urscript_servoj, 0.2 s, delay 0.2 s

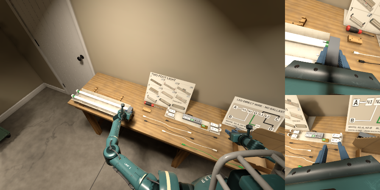R joints 54 71 -61 134 -143 68 62, 473 -263 214, 74 4 -68, 7 -100 2, 34. L joints 59 58 -75 53 -58 29 -49, 636 487 80, 73 -22 -65, -28 -96 1, 33. Torso joints 489. Base. Camera 15 309 1050, 65 6 -76, 11 -99 1
servoj([0.9353, 1.2477, -1.0687, 2.3303, -2.5012, 1.1858, 1.0820]) # right
rq_move(176) # right
servoj([1.0214, 1.0189, -1.3081, 0.9331, -1.0074, 0.5007, -0.8537]) # left
rq_move(179) # left
set_torso([0.489])
set_base([0.000, 0.000, 0.0000])

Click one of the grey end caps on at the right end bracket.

servoj([0.9356, 1.2468, -1.0687, 2.3303, -2.5014, 1.1870, 1.0819]) # right
servoj([0.9998, 0.9984, -1.2944, 0.9006, -0.9931, 0.5028, -0.8856]) # left
rq_move(255) # left
set_base([0.000, 0.000, 0.0001])
